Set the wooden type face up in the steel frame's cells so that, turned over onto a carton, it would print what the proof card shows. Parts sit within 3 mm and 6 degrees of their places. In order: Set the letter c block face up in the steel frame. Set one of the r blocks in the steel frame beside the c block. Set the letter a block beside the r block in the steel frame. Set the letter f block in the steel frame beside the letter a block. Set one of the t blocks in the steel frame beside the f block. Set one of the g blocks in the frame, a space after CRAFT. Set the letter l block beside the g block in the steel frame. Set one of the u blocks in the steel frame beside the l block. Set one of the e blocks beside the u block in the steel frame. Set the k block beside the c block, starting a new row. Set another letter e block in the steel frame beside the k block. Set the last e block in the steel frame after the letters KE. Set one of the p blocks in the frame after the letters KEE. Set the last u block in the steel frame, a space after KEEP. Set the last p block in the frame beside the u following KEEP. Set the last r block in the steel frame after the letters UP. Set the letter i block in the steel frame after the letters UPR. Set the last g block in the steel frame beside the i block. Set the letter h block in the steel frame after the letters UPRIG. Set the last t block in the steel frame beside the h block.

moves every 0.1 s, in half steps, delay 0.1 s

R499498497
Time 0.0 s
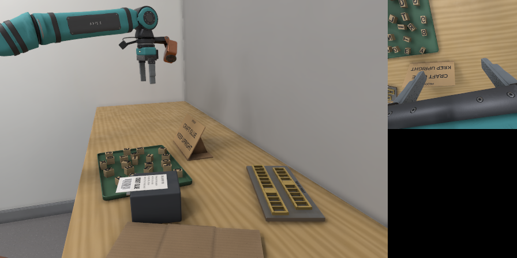C515 R455528528500600500456500590110

E510501
E535505
E569509
E600513
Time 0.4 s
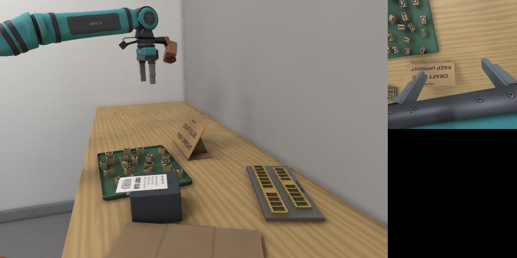C515 R455528528500600500456500590110

E616515
E613515
E591512
E556507
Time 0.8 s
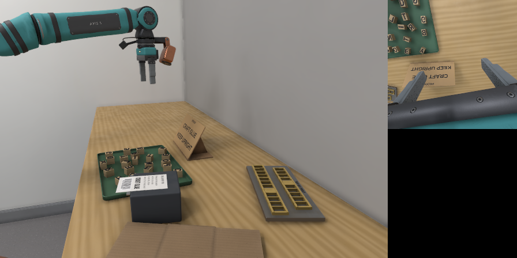C515 R455528528500600500456500590110

hold
hold
hold
hold
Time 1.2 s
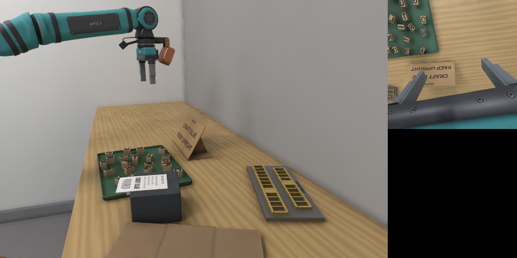C515 R455528528500600500456500590110

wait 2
R502500487500508500460
R508504470500518500460
R518516444500534500460
R527528422500548500460
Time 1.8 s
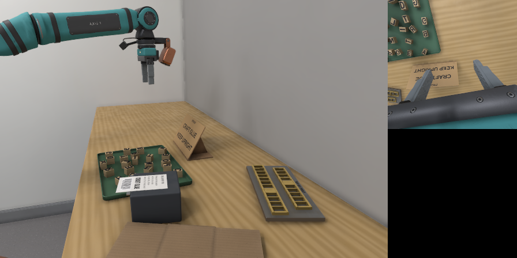C515 R456529525500600500463500593070

R534542406500560500473
R538550396500566500500
R538556391500568500500
R537558392500568498500
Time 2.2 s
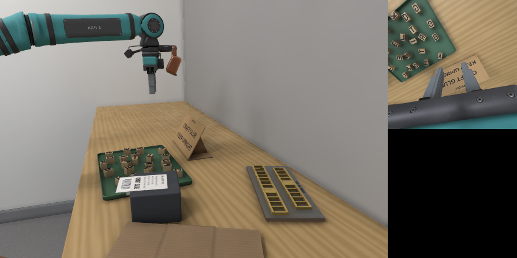C515 R463538507499600500501500600035

R539562391500570498500
R537564394500570498500
R538568392498568501500
R538570393498568501500
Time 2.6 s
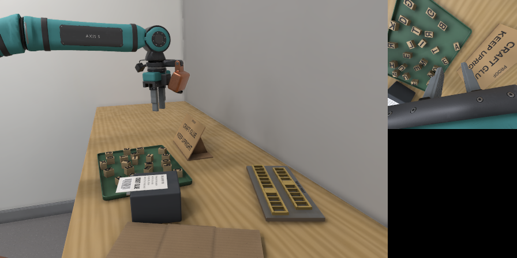C515 R470550487500600501546499589035

R540572393498568501500
R538572394499568498500
R537574394499568499500
R537576395498568499500
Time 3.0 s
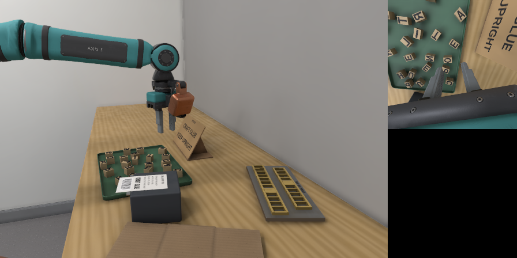C515 R478564467499600501580500560035

R536574399498566499500
R531568408498560499500
R522552431498544499500
R514532454498530499500
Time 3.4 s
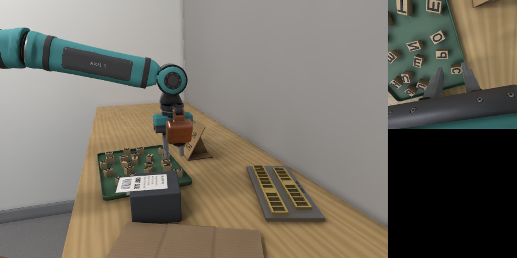C515 R484578448500600501598500522035

R506514479
hold
hold
R498496502500500500500
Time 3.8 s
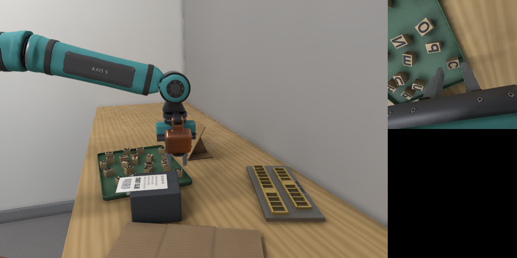C515 R486582444500600500599500513035

hold
R500506502
R499522504500498500500
R501532504
R500530502
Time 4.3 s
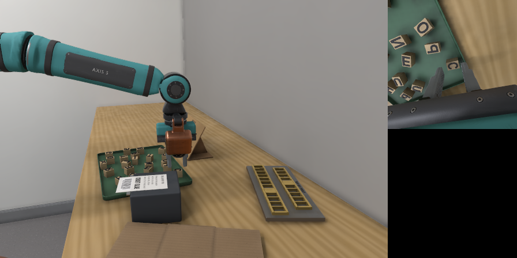C515 R486583444500600500599500513035

R498520502
hold
R498500502500500498465
R498498500
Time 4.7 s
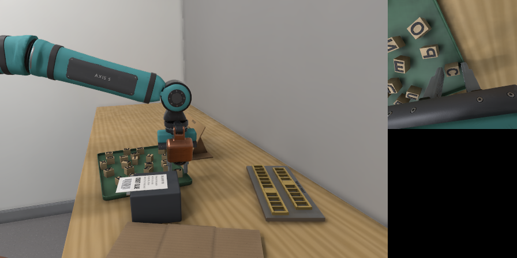C515 R487588444500600500599500514035

hold
hold
R498482502
R498456502
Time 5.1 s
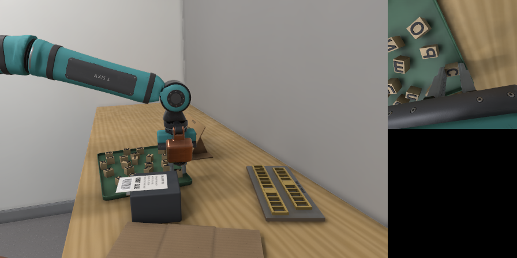C515 R487588444500600500599500514025

R500438498500494500500
R508438489500484500500
R520450477500464500500
R535466462498442500500
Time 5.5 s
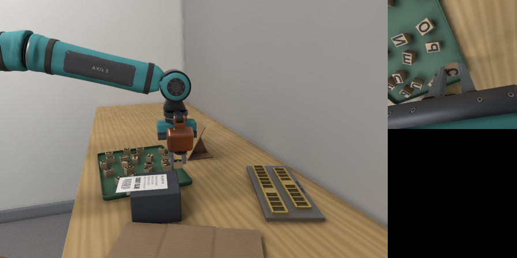C515 R487579444500600500598500518025

R548480450498424500500
R554490441500412500500
R558494438500406500500
R557498435500404500500
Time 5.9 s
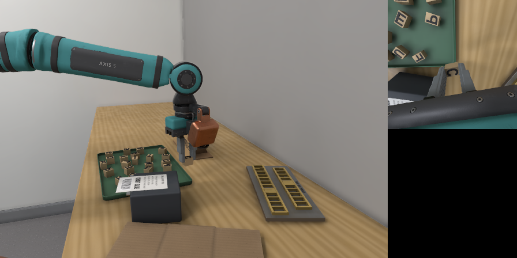C515 R496575435500600500581500559025

R557498438499404499500
R556498438499404498500
R556496438499404498500
R557496436500404500500
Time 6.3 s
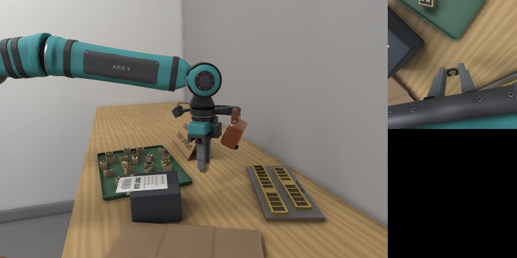C515 R506575424500600500537500593025

R557498437500404500500
R559498437500404500500
R558496437500402498500
R557496437500402500500
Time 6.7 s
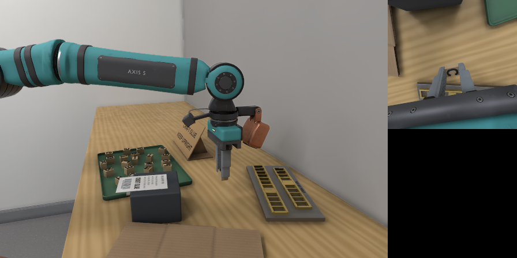C515 R518575411500600500468500595025

R556496437500404500500
R557498438500404500500
R557498438499406499500
R552498442499412498500
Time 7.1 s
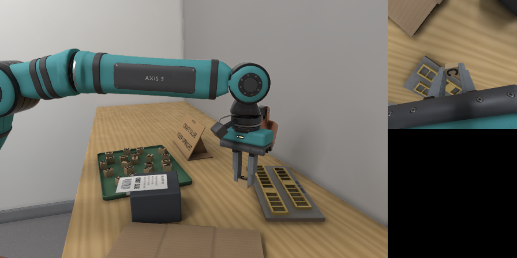C515 R530575399500600500418500557025

R543496451500426500500
R529496466500446500500
R517496483500468500500
R505496493
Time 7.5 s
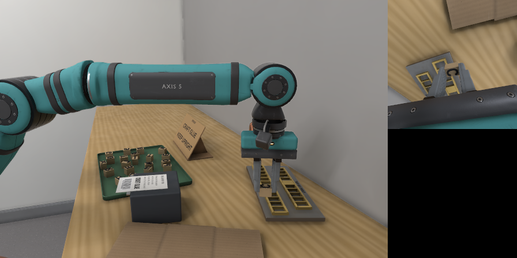C515 R539575389500600500401500510025

hold
hold
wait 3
R494494502
hold
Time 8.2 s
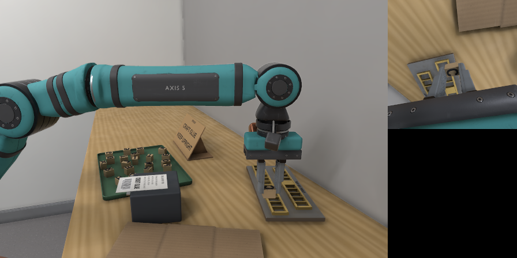C515 R540575388500600500400500505025

hold
hold
hold
B503499500
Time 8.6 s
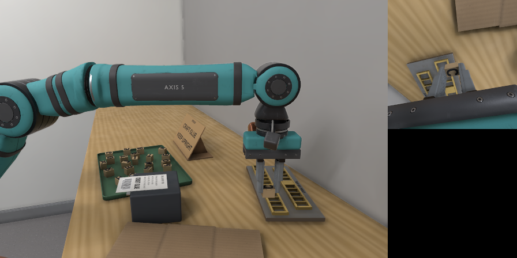C515 R540575388500600500400500505025

B513498500
B527495500
B538493500
B543492500
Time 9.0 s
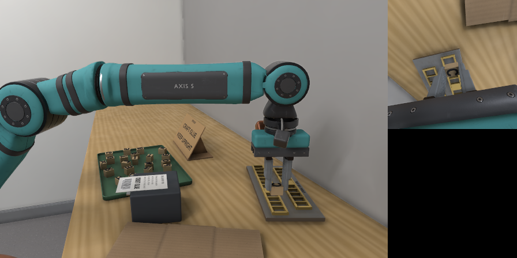C515 R544574390500600500400500505025

B540493500
B530495500
B515498500
hold
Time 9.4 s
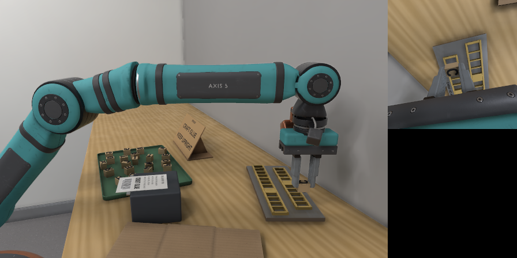C515 R562575395499600500400499505025

hold
hold
hold
hold
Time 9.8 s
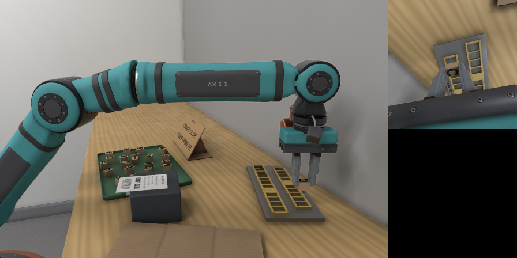C515 R561575395500600500400500505025

hold
R498500500
R498506500
R498510500
R498508500
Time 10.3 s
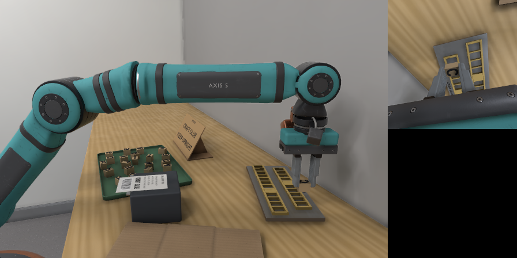C515 R562575395500600500400500505025

R498504500
hold
hold
hold
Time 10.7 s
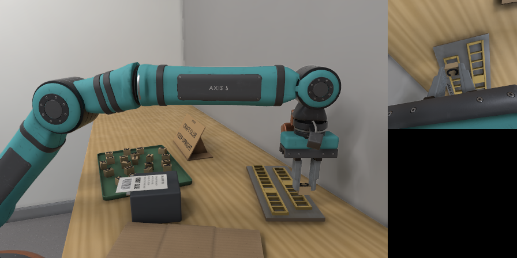C515 R562577394500600500400500505025

R498498504
R500502508498498500500
R500518508
R498532504
R498538500
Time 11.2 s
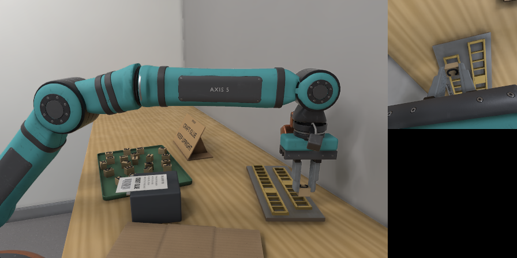C515 R562580395499600499400499504025

R498530500
R498522502
R498512502
R496508500
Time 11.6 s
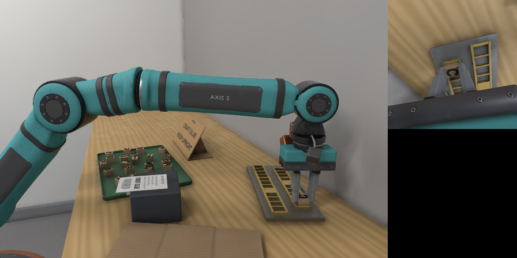C515 R562586395500600499400500504025

R496500500500500498510
hold
R498496502500500500500
hold
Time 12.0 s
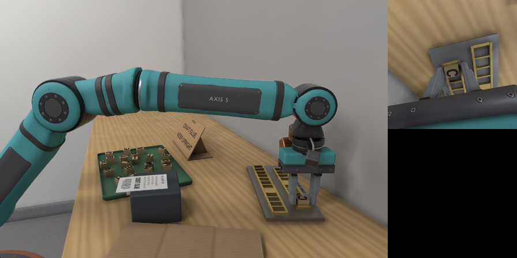C515 R562587395500600499400500504035

R498492500
R498476500
R496456502
R484452511500508498500
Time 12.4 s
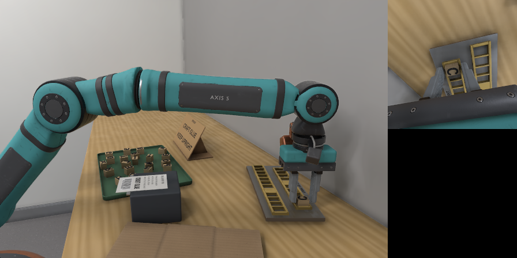C515 R562584395500600500400500504035

R467458521500518498500
R438470539500534500500
R413480556500548500500
R391488569500560500500
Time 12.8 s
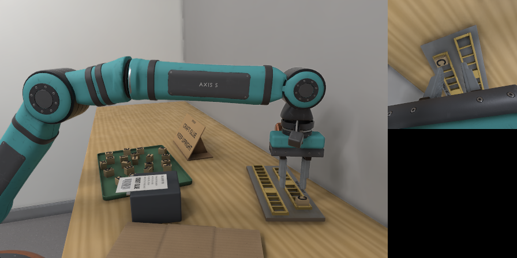C515 R555578400500600500402500519035

R380492574500566500500
R375496573502568499500
R376498573502568499500
R371496569502568499500
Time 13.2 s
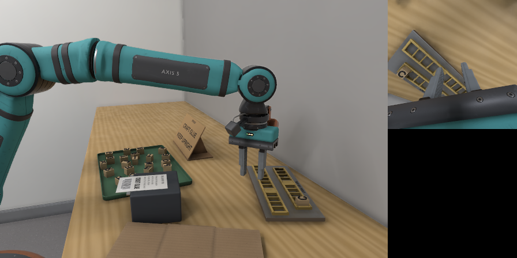C515 R533577414500600500419501558035

R370496568501568502500
R369496564501570501500
R367496561502570501500
R366496556500568500500
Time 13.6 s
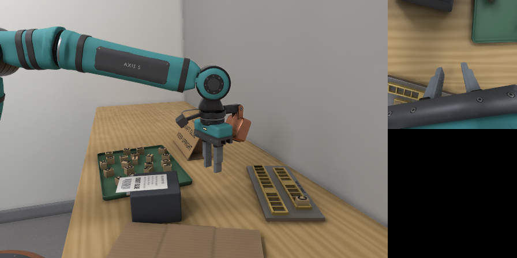C515 R508577426500600500452500588035

R364496554500568500500
R363498549500568500500
R361496545502570500500
R359496540502570500500
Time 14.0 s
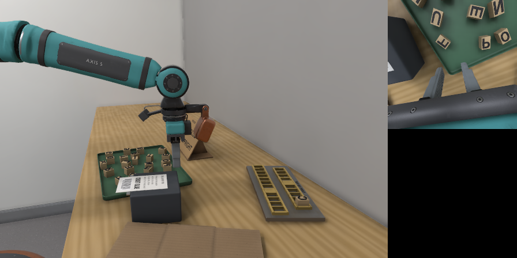C515 R483577436500600500495500600035

R360498538500568500500
R359502535500568502500
R360508533500568502500
R365512528501566502500
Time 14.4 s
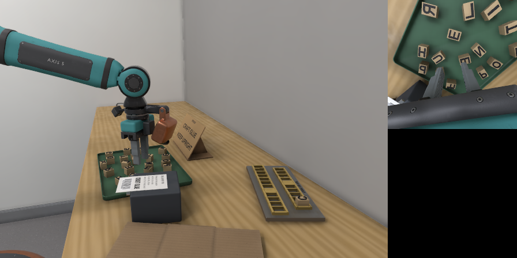C515 R456578443500600500540500592035

R378518526500560500500
R408522519500544500500
R438524512501530502500
R470516506
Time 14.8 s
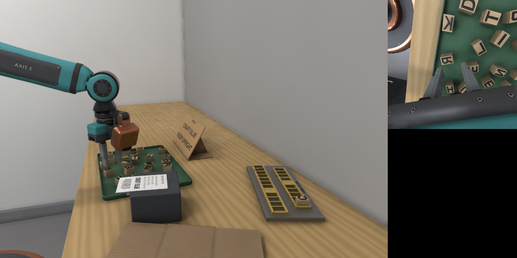C515 R436582448501600500569500572035

R487506501501506501500
hold
hold
hold
hold
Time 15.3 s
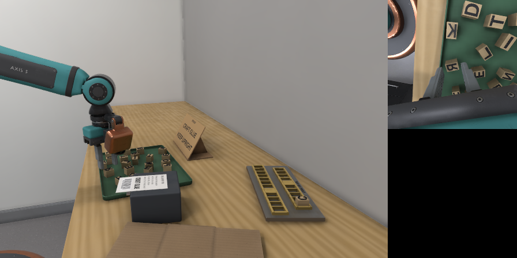C515 R433583448500600500572500569035

hold
R499500499
hold
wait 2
R499510499
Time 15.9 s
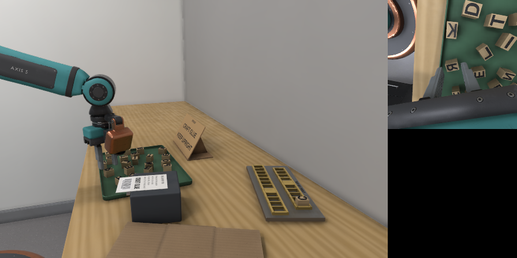C515 R433584448500600500572500569035

R499522499
R497526500500498500500
R497518500
R497508500
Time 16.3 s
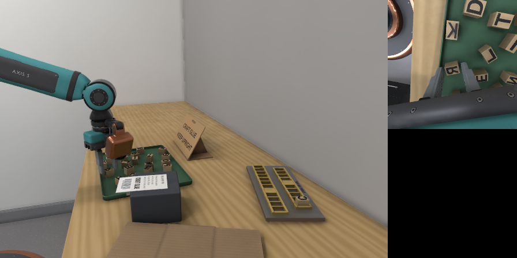C515 R433588448500600500572500569035

R499502499500500500465
hold
hold
hold
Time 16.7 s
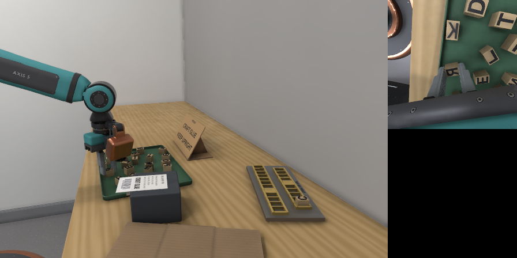C515 R433588448500600500572500570025

R497494500
R497472500
R501446499
R514434494499492499500
R531438488500482500500
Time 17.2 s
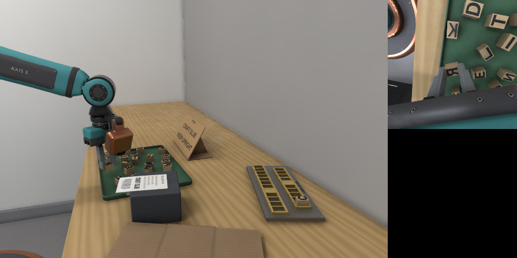C515 R433582448500600500572500570025

R562448477500466500500
R592456466500452500500
R613466458500442500500
R626472454500436500500
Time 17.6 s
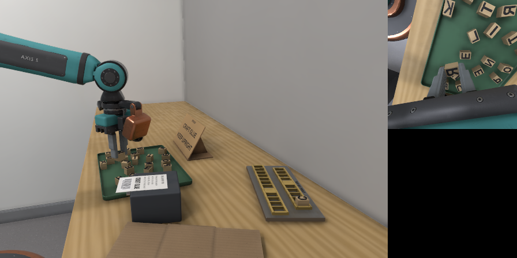C515 R446573443500600500553500585025

R629476452499432498500
R629480450499432498500
R630484452499432498500
R632490451500432498500
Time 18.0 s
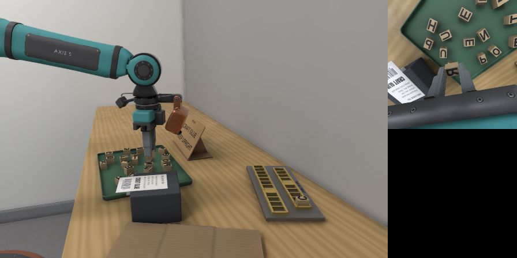C515 R471569434499600500511500599025

R631496452500430498500
R629500451500430498500
R630504451500432498500
R631508453498432499500
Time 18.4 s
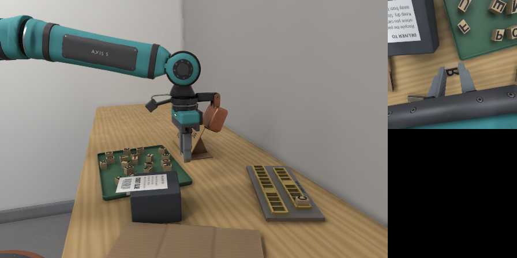C515 R496568425500600500466499594025

R630512453498432499500
R629514453498432499500
R628514452501432498500
R626516453501430499500
